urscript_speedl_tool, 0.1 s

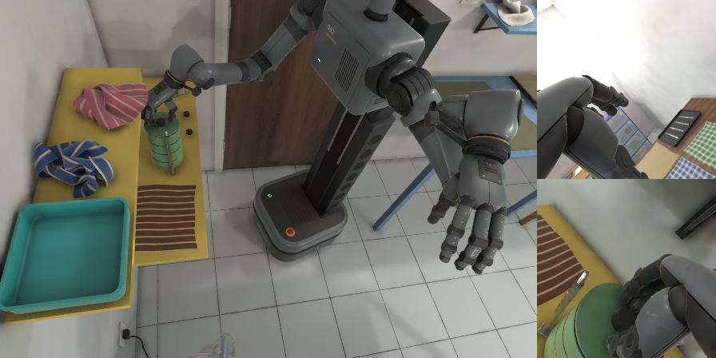R -237 817 756, 0 100 -1, -89 0 -45, 41, tips 17 18 123, 26 76 125, 6 76 124, -15 75 121. L 348 447 222, -16 86 -48, 27 50 82, 96, tips 17 13 122, 29 -106 123, 6 -107 125, -18 -107 121. Base. Camera 1026, 11 82 56, 99 -14 0

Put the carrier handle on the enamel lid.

speedl(in_tool([0.005, -0.010, -0.041, 0.00, 0.00, 0.00]), a=5) # right
rq_move(144) # right
set_thumb([0.000, 0.000, 0.000]) # right
set_index([0.000, 0.000, 0.000]) # right
set_middle([0.000, 0.000, 0.000]) # right
set_ring([0.000, 0.000, 0.000]) # right
speedl(in_tool([0.000, 0.000, 0.000, 0.00, 0.00, 0.00]), a=5) # left
rq_move(0) # left
set_thumb([0.000, 0.000, 0.000]) # left
set_index([0.000, 0.000, 0.000]) # left
set_middle([0.000, 0.000, 0.000]) # left
set_ring([0.000, 0.000, 0.000]) # left
set_base([0.000, 0.000, 0.00])
